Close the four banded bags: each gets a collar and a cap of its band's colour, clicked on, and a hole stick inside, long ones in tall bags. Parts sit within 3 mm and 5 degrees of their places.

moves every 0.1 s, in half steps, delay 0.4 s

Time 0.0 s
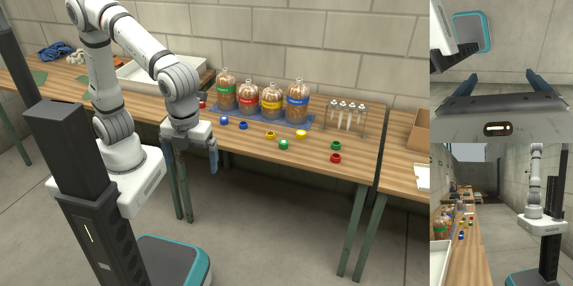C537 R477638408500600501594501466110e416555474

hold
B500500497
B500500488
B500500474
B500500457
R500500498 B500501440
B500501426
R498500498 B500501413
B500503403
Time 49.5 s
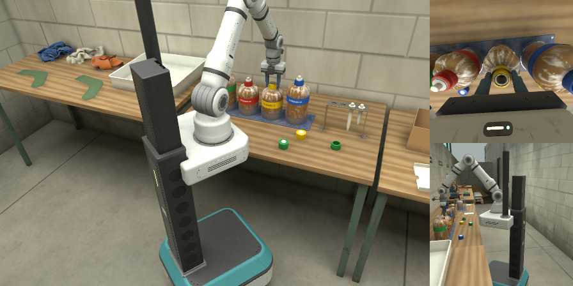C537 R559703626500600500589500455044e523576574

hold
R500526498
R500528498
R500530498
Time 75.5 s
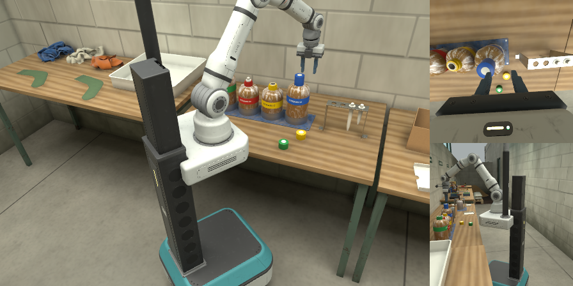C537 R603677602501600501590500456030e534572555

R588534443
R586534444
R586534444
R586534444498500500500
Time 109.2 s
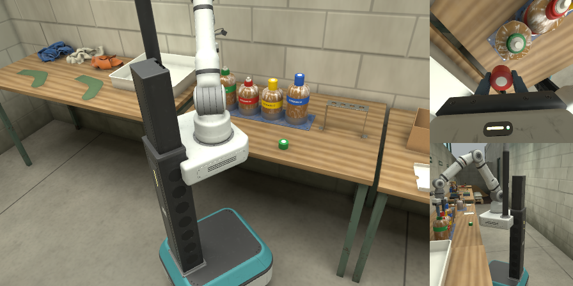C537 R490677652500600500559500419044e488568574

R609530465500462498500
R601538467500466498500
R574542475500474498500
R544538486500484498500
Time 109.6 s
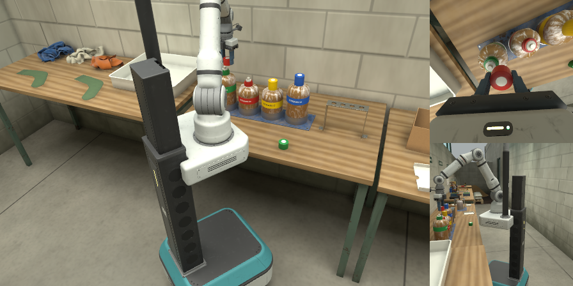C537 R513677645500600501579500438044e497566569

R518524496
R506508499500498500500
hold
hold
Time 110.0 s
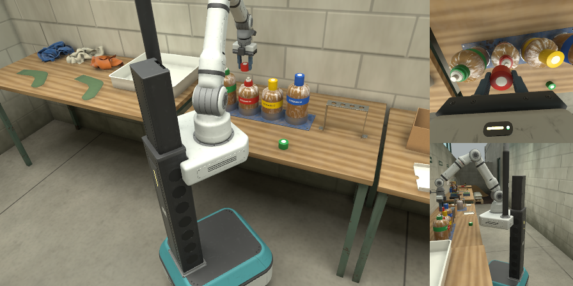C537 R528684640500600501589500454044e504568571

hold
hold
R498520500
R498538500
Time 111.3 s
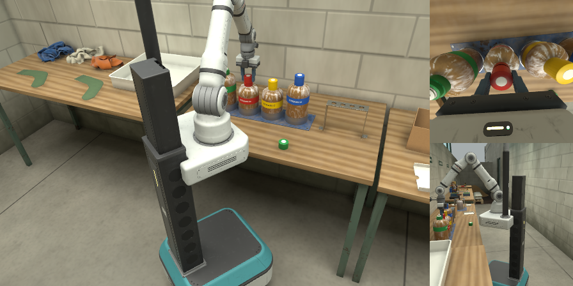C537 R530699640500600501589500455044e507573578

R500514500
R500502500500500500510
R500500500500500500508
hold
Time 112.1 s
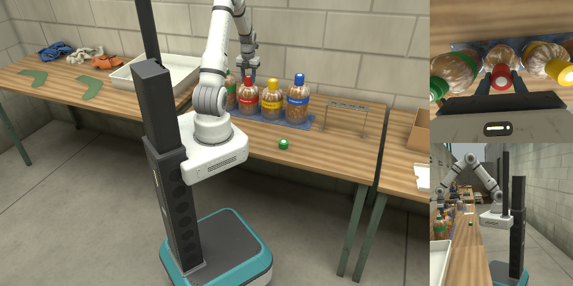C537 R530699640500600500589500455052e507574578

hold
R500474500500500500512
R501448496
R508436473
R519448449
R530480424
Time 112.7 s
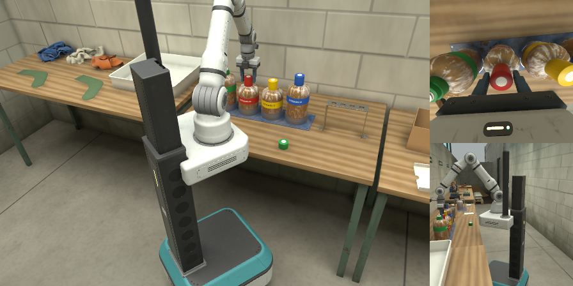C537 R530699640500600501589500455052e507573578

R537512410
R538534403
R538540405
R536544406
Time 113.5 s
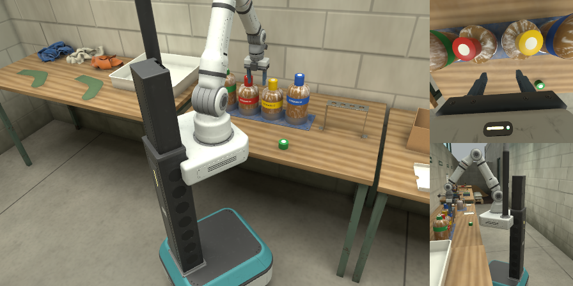C537 R540694614500600501589501455064e510564561

R535550410
R535550410
R537550410
R535550410
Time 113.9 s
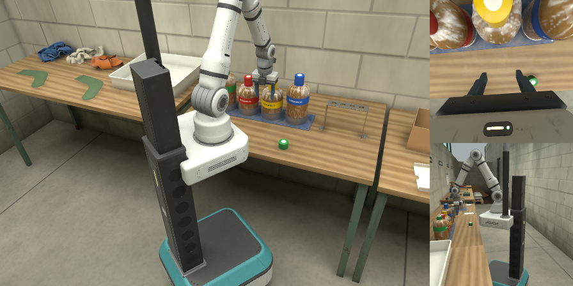C537 R548705593500600501589501455064e518565558

R535552410
R533554410
R532556417
R525550439
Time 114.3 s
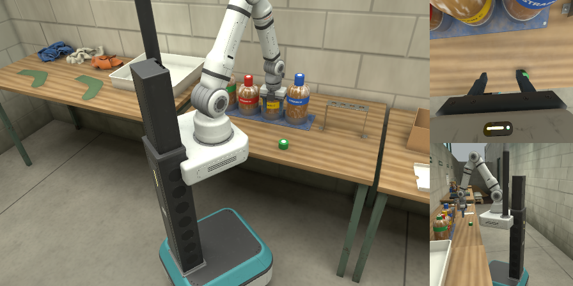C537 R556716575500600501589500455064e530569554

R514542464
R505524487
R501508496498500500500
hold
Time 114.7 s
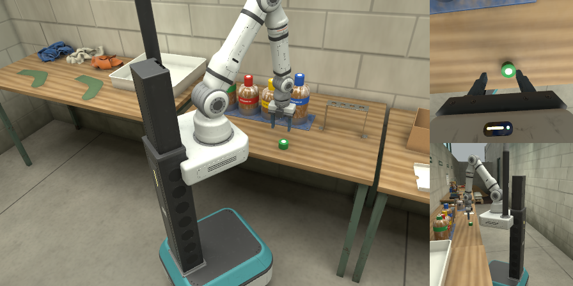C537 R562727559500600501589501455064e544577549

hold
hold
R500526502500500500493
R499550504
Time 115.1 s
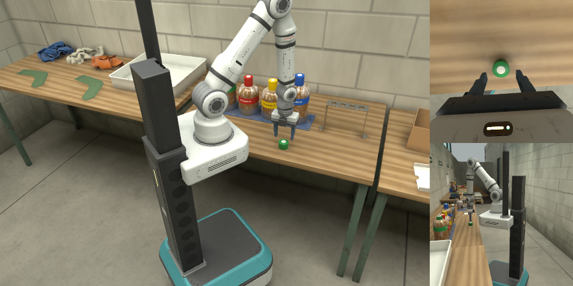C537 R562730557500600500589500455064e547579549

R499560504
R500550502
R500534500
R500522500
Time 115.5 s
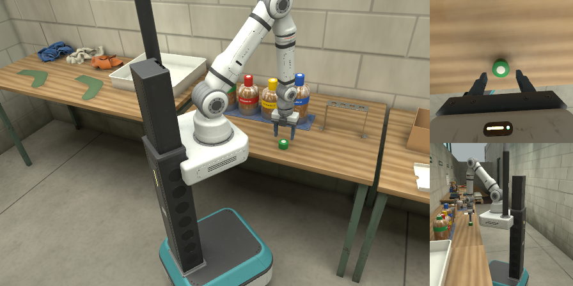C537 R562735557500600500589500455057e551583551

hold
hold
hold
R500500500500500500460
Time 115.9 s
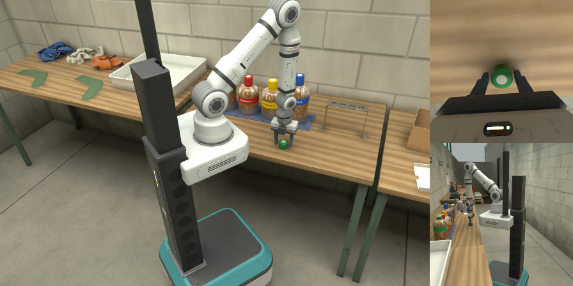C537 R563743557500600500589500455057e557591554

R500500500500500500460
R500500500500500500460
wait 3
R500500500500500500460
R500500500500500500490
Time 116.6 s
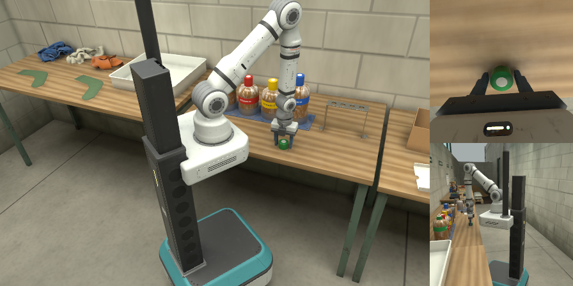C537 R562743557500600500589500455056e557591554

R500500500500500500490
R500500498500500500490
hold
hold
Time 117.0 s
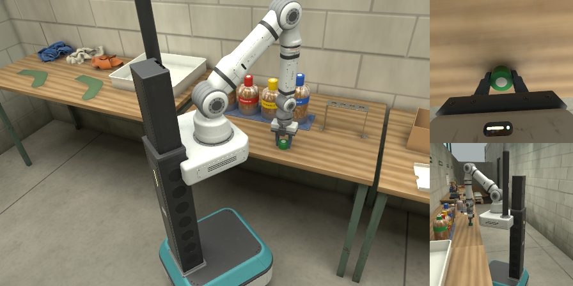C537 R562743557500600500589500455044e557591554

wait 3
R498474502
R494446510
R479426534
R464426557
R453430574500500500500
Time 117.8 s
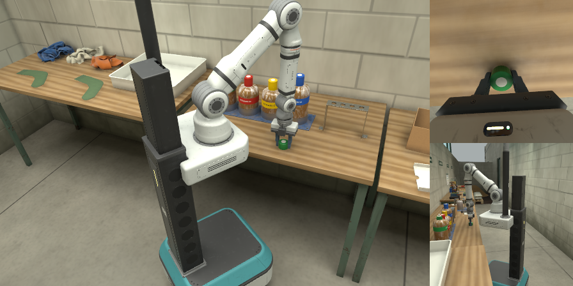C537 R562743557500600500589500455044e556590554

R450434579
R448438579
R447440582
R447442584
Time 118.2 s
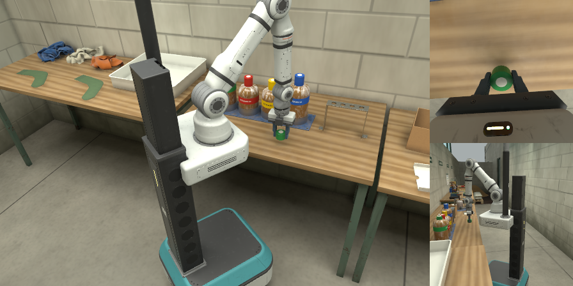C537 R558728565500600500589500455044e540577556

R447442584502500502500
R447444584
R447444584
R446446586
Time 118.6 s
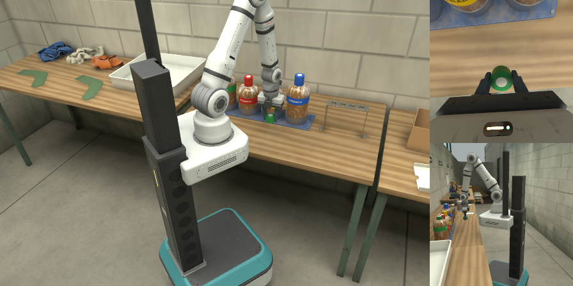C537 R546714584501600499589499455044e523568560

R446444586
R448444586
R447444584
R447446584
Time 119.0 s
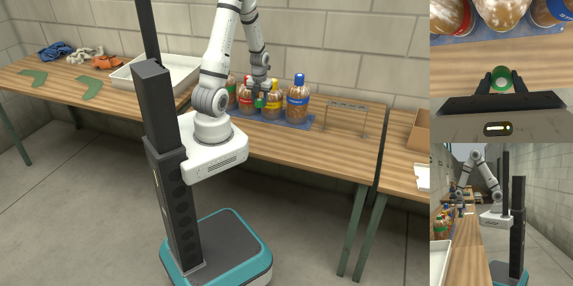C537 R536704598501600500589500455044e510564560

R447446584
R447446584
R447448584
R446450586
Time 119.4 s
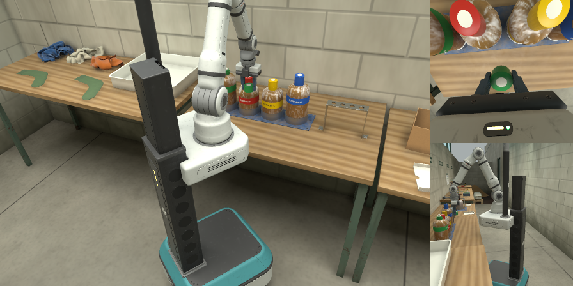C537 R524692618501600500589499455044e501562561

R446452586502500500500
R444456587
R445464584
R458484569
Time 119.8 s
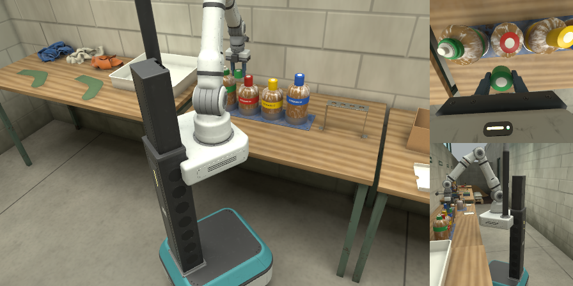C537 R514682633501600500589499455044e496563564

R472504547
R486508522
hold
R500500500
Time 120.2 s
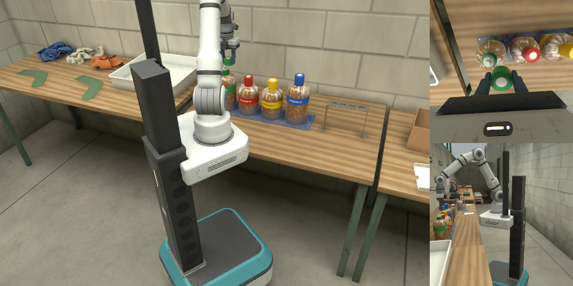C537 R502674652501600500589499455044e492567572

R502500500
hold
hold
R500518498
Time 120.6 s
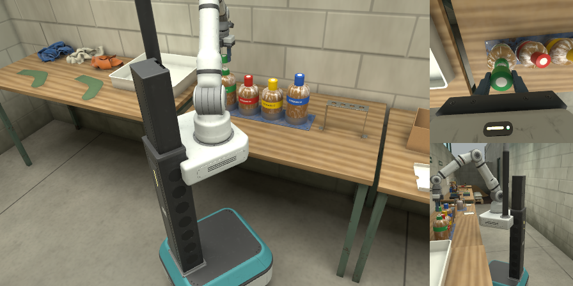C537 R500675655501600501589500455044e492568574

R500538500
R500548500
R500542502
R500538500
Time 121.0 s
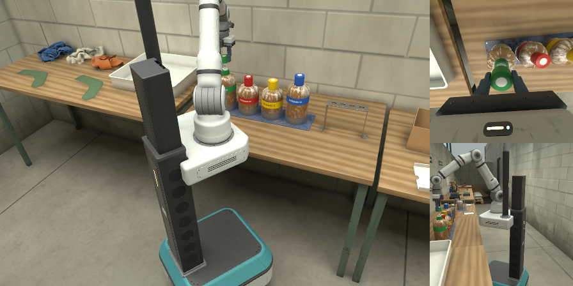C537 R501676655501600501589500455044e492569575

R500536500
R500536498
R500530500
R500526500
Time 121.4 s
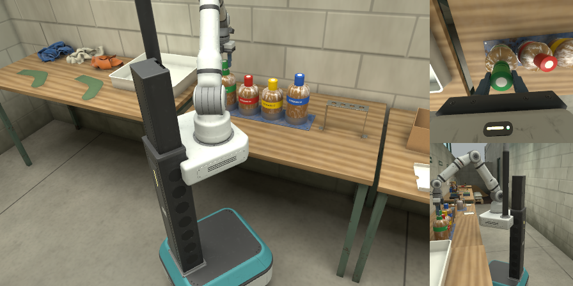C537 R501684655501600501589500455044e492572579

hold
hold
R500512500
R500502500500500500510
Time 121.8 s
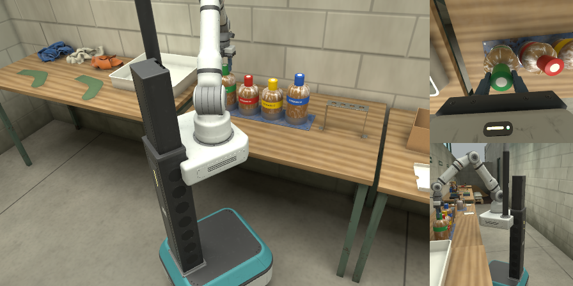C537 R501688655501600501589500455044e493573581

R500500500500500500508
hold
hold
hold
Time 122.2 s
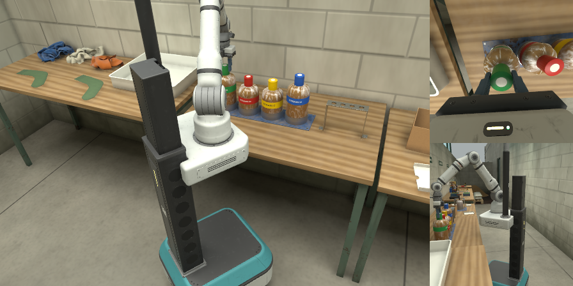C537 R501688655501600501589500455044e493573581

hold
R500476500500500500528
R500454498
R496432491
R489426478
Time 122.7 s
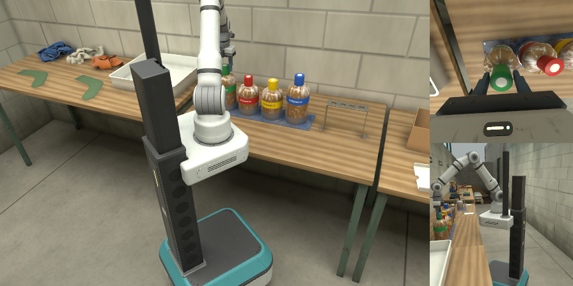C537 R501688655501600501589500455052e493573580

R479430460
R470444441
R466454432498500502500
R466462432
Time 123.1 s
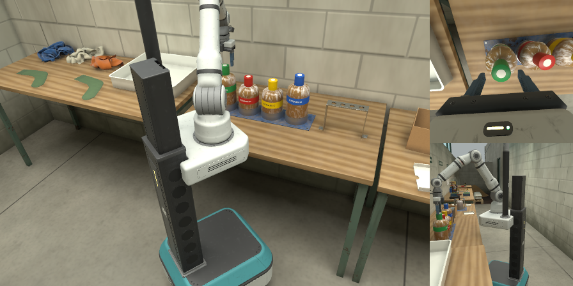C537 R500676653501600501589500455080e491568574

R471472443
R478482458
R489492478
hold
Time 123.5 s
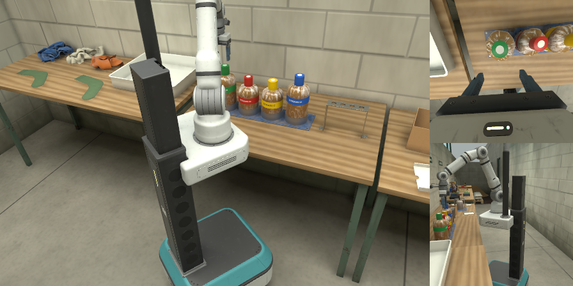C537 R493665639500600501589500455080e488560559

R500500500
hold
hold
hold
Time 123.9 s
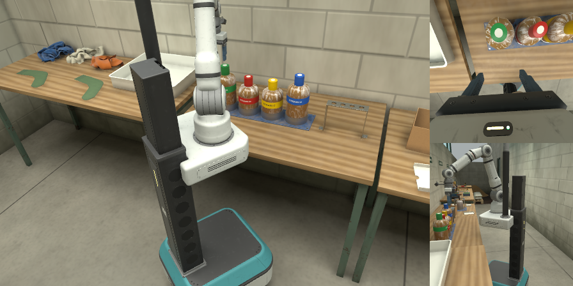C537 R491663635500600500589500455080e487558553

hold
hold
hold
hold
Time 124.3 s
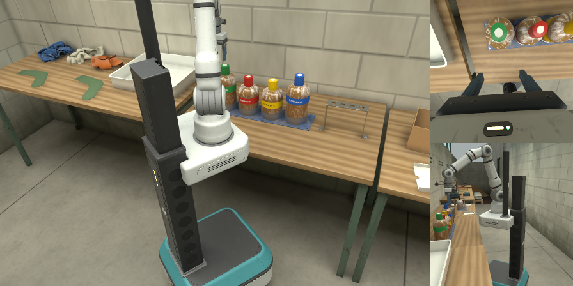C537 R491663635500600500589500455080e487558553

hold
hold
hold
hold
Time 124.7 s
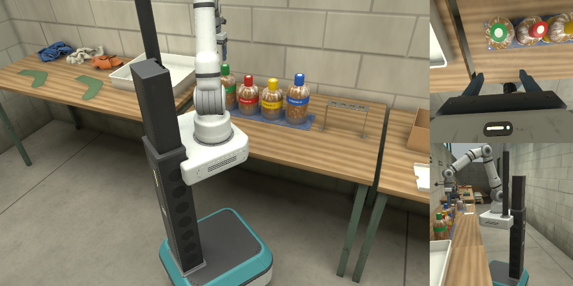C537 R491663635500600500589500455080e487558554

done
